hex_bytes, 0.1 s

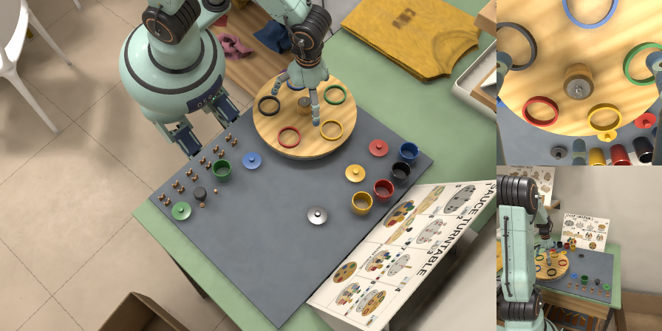R 79 1035 712, 0 100 0, 97 0 -24, 142, tips 0 -81 146, 70 40 147, -70 40 147. Base. Camera 1171, -6 89 45, 100 7 0

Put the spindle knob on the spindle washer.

7AE7BD7978008007E311F80089B80B77C7B37FA8827BE7FB800800800
